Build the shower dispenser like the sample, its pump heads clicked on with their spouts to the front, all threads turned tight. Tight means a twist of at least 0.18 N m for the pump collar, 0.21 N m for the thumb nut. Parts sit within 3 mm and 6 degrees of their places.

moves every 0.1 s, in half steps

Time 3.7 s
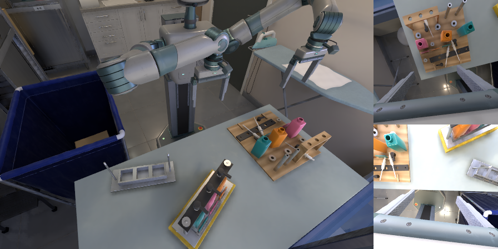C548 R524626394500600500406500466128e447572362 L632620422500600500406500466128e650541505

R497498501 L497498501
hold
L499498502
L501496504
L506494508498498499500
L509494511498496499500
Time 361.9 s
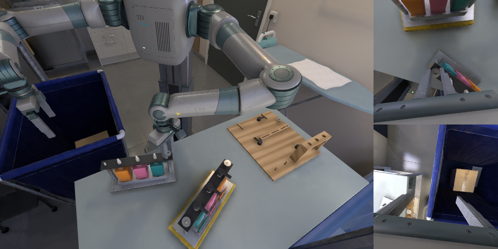C548 R350644373500600500454500589128e311566448 L481657344500600500440500420026e564570346

L503500503500576500500
L503500503500608500500e497486497
L503500503500630500500
L503500503500640500500
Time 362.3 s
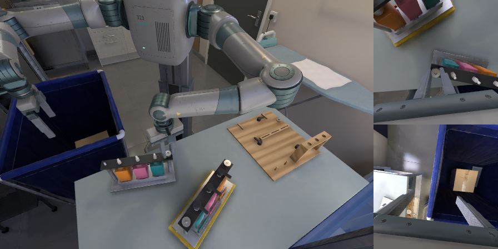C548 R350644373500600500454500589128e311567448 L481657344500600500414500449025e564568346

L503500503501644498500e493484496
L501500503501644498500
L501500503501646498500
L501500503500646500500e487482496
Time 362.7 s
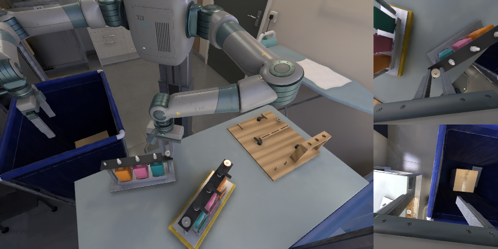C548 R350644373500600500454500589128e311567448 L481657344500600500406500534025e563566345

L501500503500646500500
L501500503501646498500
L501500503501646498500
L501500503501646498500e491484495
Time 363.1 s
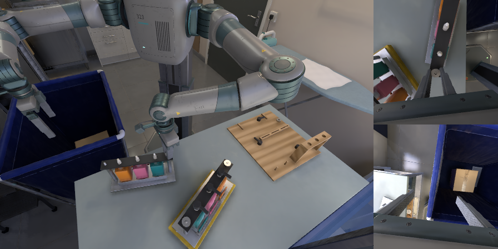C548 R350644373500600500454500589128e311566448 L481657344500600500459500591025e562563345

L501500503500646500500
L501500503500646500500
L501500503500646500500e491484495
L501500503500646500500
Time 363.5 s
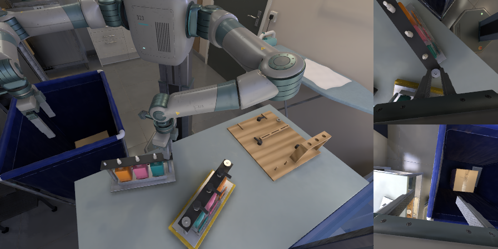C548 R350644373500600500454500589128e311567448 L481657344500600500536500593025e561561345

L501500503500646500500
L501500503500646500500e490484497
L501500503500646500500
L501500503500646500500
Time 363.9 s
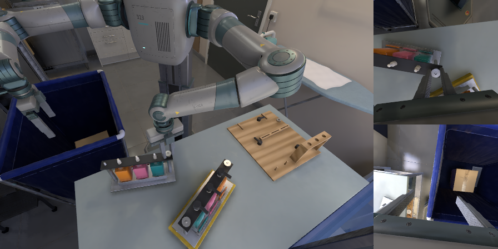C548 R350644373500600500454500589128e311566448 L481657344500600500587500549025e560558344

L501500503500646500500
L501500503500646500500e492488498
L501500503500646500500
L501500503500644500500
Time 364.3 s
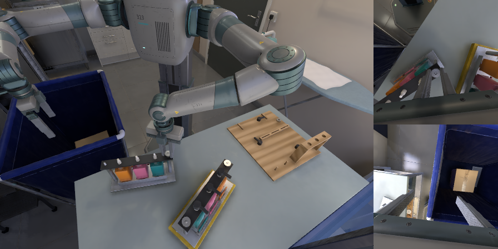C548 R350644373500600500454500589128e311566448 L481657344500600500593500462025e559556344

L503502503500644500500e486486498
L503502503500640500500
L503500503500616500500
L503500503500584500500
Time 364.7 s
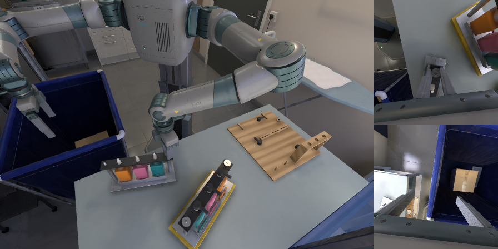C548 R350644373500600500454500589128e311567448 L481657344500600499542500409025e558554344

L503500503500548500500
hold
hold
hold
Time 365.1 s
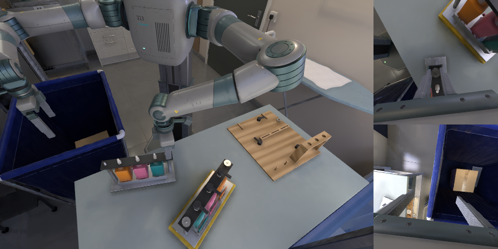C548 R350644373500600500454500589128e311567448 L481657344500600499522499402025e558553344

hold
hold
L501498503500500500500
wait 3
L503500503500486500512
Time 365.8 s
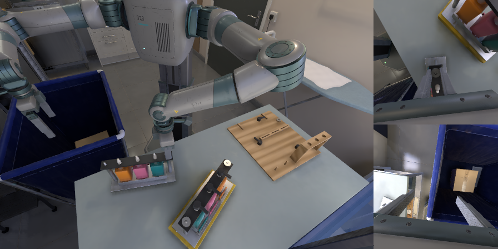C548 R350644373500600500454500589128e311567448 L481657344500600499521499402025e558553344

L503500503503466499500
L503502503502428501500
L502500501500394500500
L502500501500368500500e498512499
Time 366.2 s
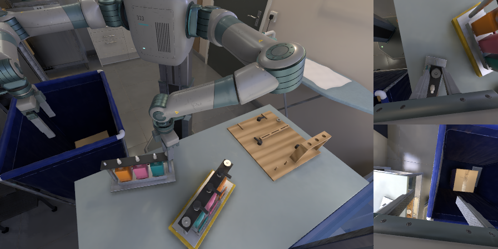C548 R350644373500600500454500589128e311567448 L481658344500600500557500418037e559555344

L500498500500356500500
L500498500500352500500
L501498503500350500500
L503500503498350499500e500516500
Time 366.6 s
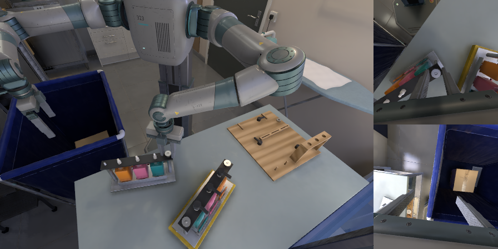C548 R350644373500600500454500589128e311567448 L481658344500600500599500485037e559557344

L501498503498348499500
L501498503498348499500
L502498501500348500500e502516501
L502498501500350500500
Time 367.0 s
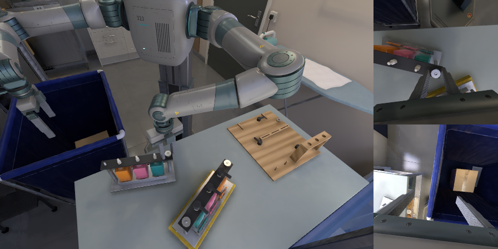C548 R350644373500600500454500589128e311567448 L481657344500600500578500562037e560559344

L502498501500350500500
L501500503500350500500e502516501
L501500503500348500500
L503500503500348500500
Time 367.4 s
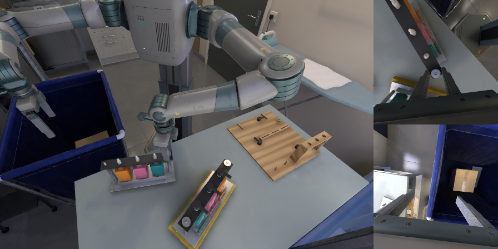C548 R350644373500600500454500589128e311567448 L481658344500600500508500600037e561562344

L502498501498348499500e502516501
L501498503498350499500
L501498503498350499500e500512500
L501498503500350500500
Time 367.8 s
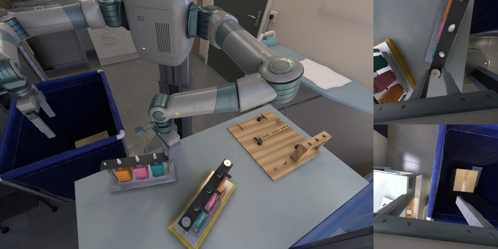C548 R350644373500600500454500589128e311567448 L481658344501600500432501573037e562564345

L502498501499350502500
L502500501499348502500e501520503
L501500503500348500500
L501498503500348500500
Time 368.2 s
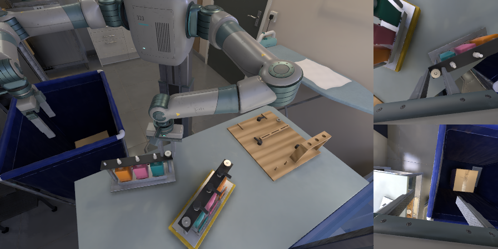C548 R350644373500600500454500589128e311567448 L481658344500600500400500500037e563567345

L501498503500350500500e499518502
L501498503500350500500
L502498501498354499500
L502500501497378501500e499516502
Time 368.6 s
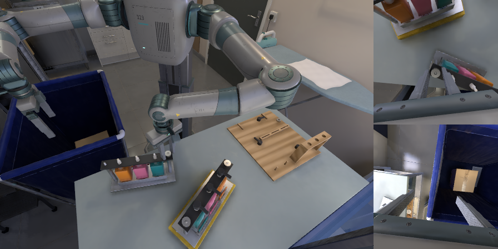C548 R350644373500600500454500589128e311566448 L481657344501600500424501435037e563570346

L502500501499412502484
L502498501499464502500
L501498503500514500500
L501498503500568500500
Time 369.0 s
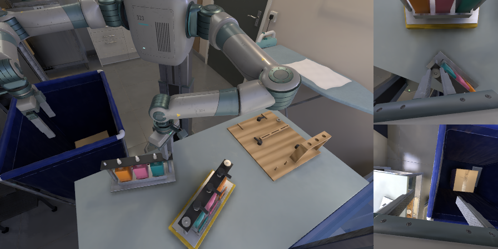C548 R350644373500600500454500589128e311567448 L481658344500600500446500416025e564571346

L501498503500608500495e493484496
L501498503500634500500
L501498503500646500500
L501498503500650500500e493480496
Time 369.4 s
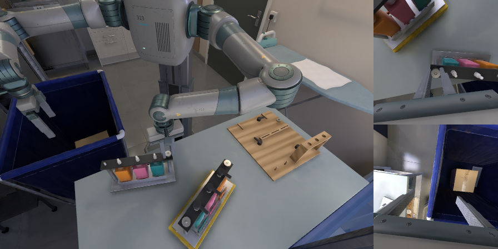C548 R350644373500600500454500589128e311567448 L481658344500600500404500471025e563569346

L501498503500652500500
L501498503500652500500
L501498503500652500500e493480496
L501498503500650500500
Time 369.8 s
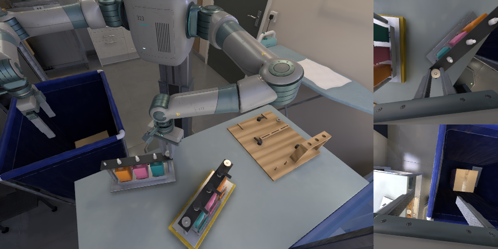C548 R350644373500600500454500589128e311567448 L481658344500600500414500551025e563566345

L501498503500650500500
L501498503500652500500
L501498503500652500500e489482496
L501498503500652500500
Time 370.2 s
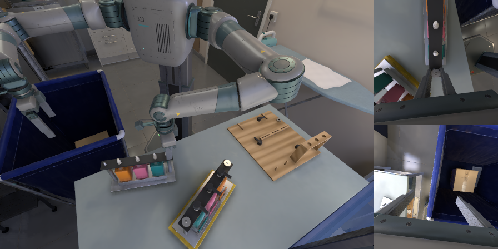C548 R350644373500600500454500589128e311567448 L481658344500600500479500598025e562563345

L501498503501652498500
L501498503501652498500
L501498503500652500500e489486496
L501498503500652500500
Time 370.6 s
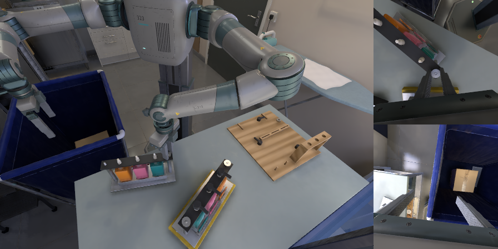C548 R350644373500600500454500589128e311567448 L481658344500600500558500582025e561561344

L501498503500652500500
Re502500492 L501498503500652500500e489484496
L501498503500652500500
L501498503500650500500
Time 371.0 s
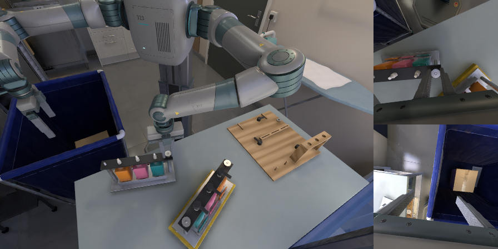C548 R350644373500600500454500589128e311566448 L481658344500600500599500512025e560558344

L501498503500650500500e490482497
Re501506498 L501498503500652500500
L501498503500652500500
L501498503500652500500
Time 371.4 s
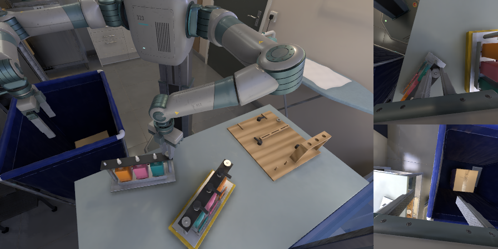C548 R350644373500600500454500589128e311567448 L481658344500600500577500436025e559556344

L501498503500646500500e486486498
L501498503500620500500
L501498503500586500500
L501498503500550500500
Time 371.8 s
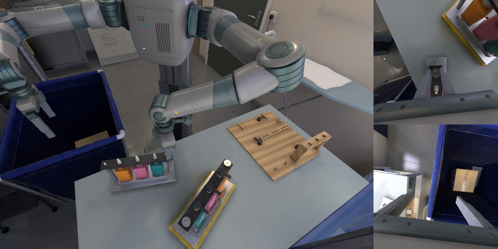C548 R350644373500600500454500589128e311567448 L481658344500600500524500403025e558554344

hold
hold
hold
hold
hold
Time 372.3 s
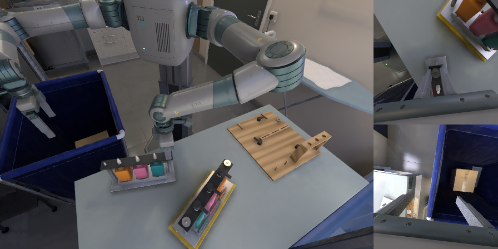C548 R350644373500600500454500589128e311567448 L481658344500600500518500402025e558553344

L501498503500486500512
L501498503500468500500
L501498503500430500500
L504498501500394500500
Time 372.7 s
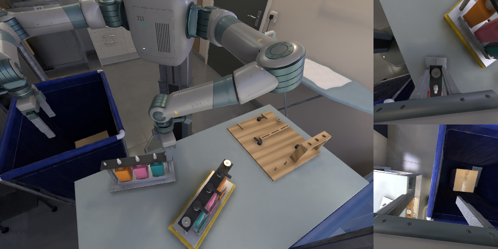C548 R350644373500600500454500589128e311567448 L481658344500600500539500408037e558554344

L504498501500366500500e500512500
L504500501500354500500
L501498503500350500500
L501500503500350500500
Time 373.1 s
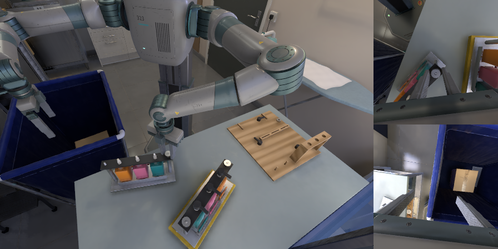C548 R350644373500600500454500589128e311567448 L481658344500600500593500462037e559556344

L501498503498348499500e498516499
L502498501498348499500
L502498501500348500500e502512501
L501500503500348500500
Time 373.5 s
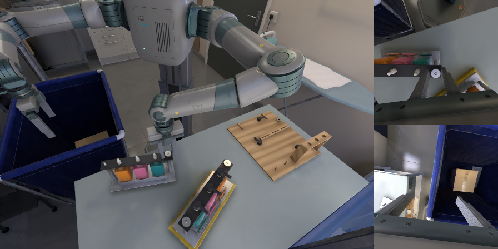C548 R350644373500600500454500589128e311567448 L481658344500600500594500533037e560559344

L501498503500348500500
L501498503500348500500e502516501
L502498501500348500500
L502500501500348500500
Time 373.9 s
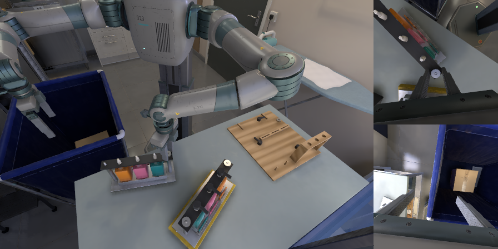C548 R350644373500600500454500589128e311567448 L481658344500600500530500595037e561561344

L502500501500348500500e504516501
L501500503500348500500
L501498503498348499500
L501498503498348499500e502516501
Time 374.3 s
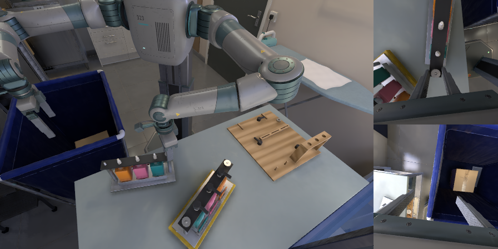C548 R350644373500600500454500589128e311567448 L481658344500600500450500586037e562564345

L501498503500348500500
L501498503500348500500
L501500503500348500500e506518502
L502498501500348500500
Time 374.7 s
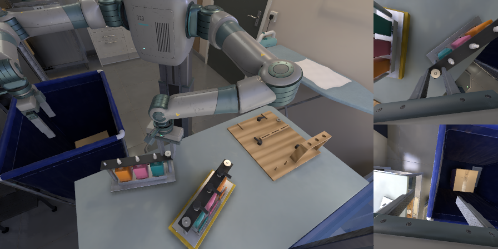C548 R350644373500600500454500589128e311567448 L481658344500600500402500521037e562567345

L502498501500348500500
L501498503500348500500e506516502
L501498503498348499500
L501498503498352499500
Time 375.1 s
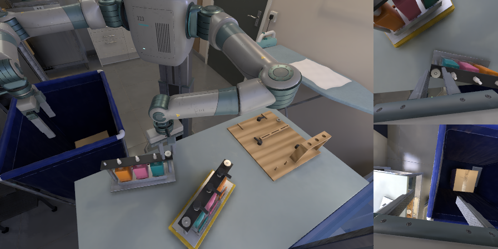C548 R350644373500600500454500589128e311567448 L481658344501600500418501442037e563569345

L501498503497378501500
L501500503499412502484e501512503
L504500501500464500500
L504498501500514500500
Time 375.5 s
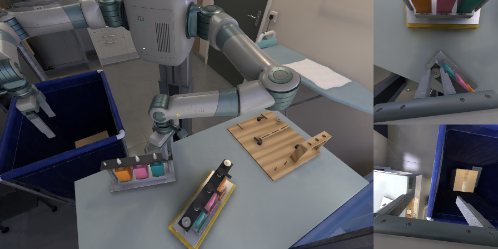C548 R350644373500600500454500589128e311567448 L481658344500600500451500413025e564571346

L504498501500568500500
L504498501500608500495e497484497
L502498501500634500500
L502498501500646500500
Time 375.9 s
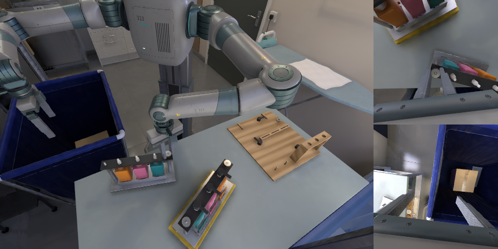C548 R350644373500600500454500589128e311567448 L481658344500600500412500453025e563569346

L502498501500650500500e491478495
L502498501500650500500
L502498501500650500500
L502498501500652500500
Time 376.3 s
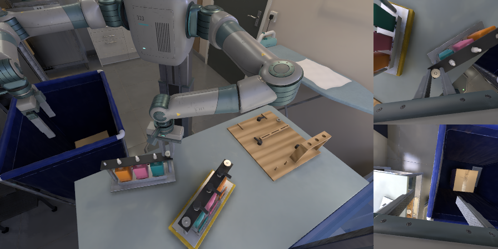C548 R350644373500600500454500589128e311567448 L481658344500600500402500522025e563566345

L502498501500652500500e487482496
L502498501501652498500
L502498501500652500500
L499498502500652500500
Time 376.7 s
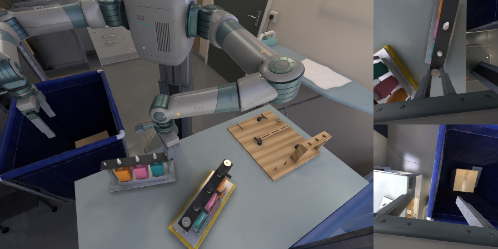C548 R350644373500600500454500589128e311567448 L481658344500600500459500591025e562564345

Re502502494 L499498502500652500500e489482496
L499498502500650500500
L499498502500650500500
L499498502500652500500e489486494
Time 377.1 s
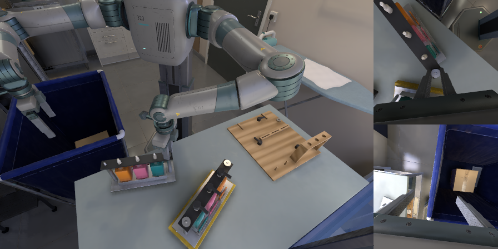C548 R350644373500600500454500589128e311567448 L481658344500600500529500596025e561561344

L501498503500652500500
L501498503500652500500e490480497
L501498504500652500500
L501498504500652500500
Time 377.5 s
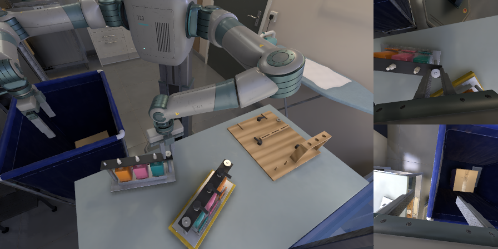C548 R350644373500600500454500589128e311567448 L481658343500600500594500533025e560559344

L501498504500652500500e492488498
L501498504500652500500
L501498504500650500500e490482497
L501500504500650500500
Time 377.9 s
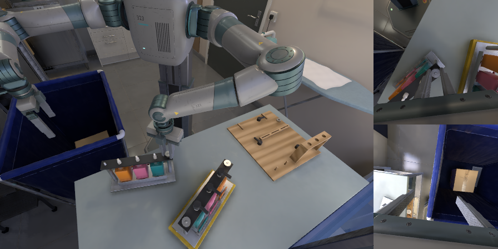C548 R350644373500600500454500589128e311567448 L481658343500600500588500453025e559556344

L503500505500652500500
L503500503500646500500
L503498503500620500500
L503498503500586500500e490490499
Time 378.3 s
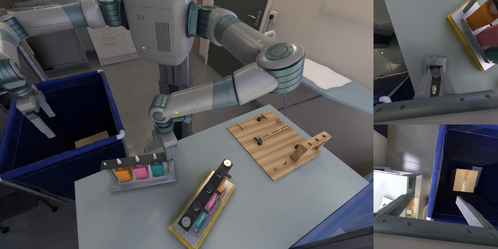C548 R350644373500600500454500589128e311566448 L481658344500600499539499408025e558554344

L503498503500550500500
hold
hold
hold
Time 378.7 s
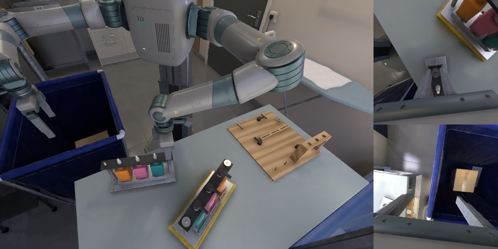C548 R350644373500600500454500589128e311567448 L481658344500600499519499402025e558553344

hold
hold
L503498503500486500512
L503498503500466500500
L503498503500428500500
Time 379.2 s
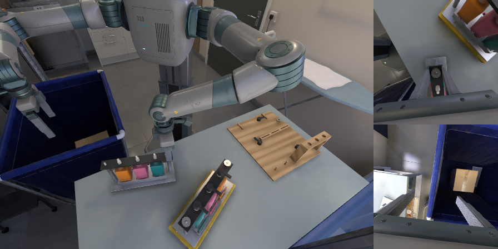C548 R350644373500600500454500589128e311567448 L481658344500600499521499402037e558553344

L502500501500394500500
L500500500500368500500e503512499
L502500501500356500500
L502498501500350500500
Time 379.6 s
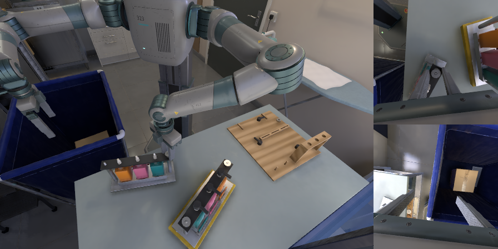C548 R350644373500600500454500589128e311567448 L481658344500600500577500436037e558555344

L501498503500348500500
L501498503500348500500e502518501
L501498503500348500500
L501498503500348500500
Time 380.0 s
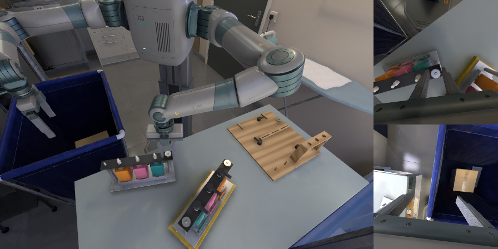C548 R350644373500600500454500589128e311567448 L481658344500600500599500513037e559558344

L501498503498348499500e503516499
L502498501498348499500
L502498501498348499500e500514500
L501500503500348500500
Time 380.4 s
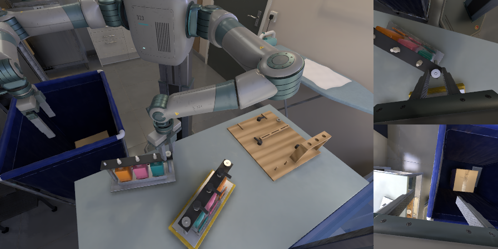C548 R350644373500600500454500589128e311567448 L481658344500600500557500582037e560561344

L501500503499348502500e506514502
L502498501500348500500
L504498501500348500500
L502498501500348500500e504516501
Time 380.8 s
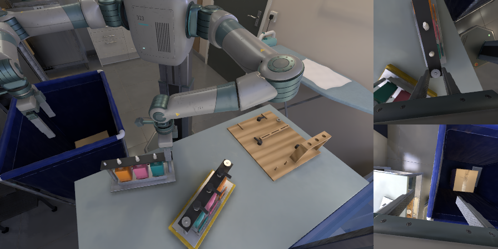C548 R350644373500600500454500589128e311567448 L481658344500600500478500598037e561563345

L501500503500350500500
L501500503498350499500
L501498503500348500500e499518502
L501498503500348500500
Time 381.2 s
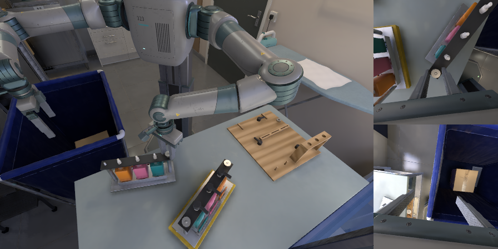C548 R350644373500600500454500589128e311567448 L481658344500600500414500550037e562566345

L501498503500348500500
L501500503500348500500e499520502
L501500503500348500500
L502498501497348501500
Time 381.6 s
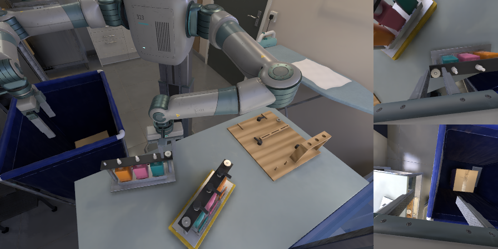C548 R350644373500600500454500589128e311566448 L481658344500600500405500470037e563569345

L502498501498354499500e506518502
L501498503498378499500
L501498503500412500484
L501498503500464500500
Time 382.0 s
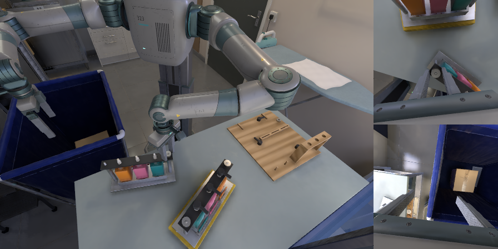C548 R350644373500600500454500589128e311567448 L481658344501600500446500416032e563571346

L502498501500514500500
L502498501500568500500e499488497
L502498501500608500500
L502498501500634500495
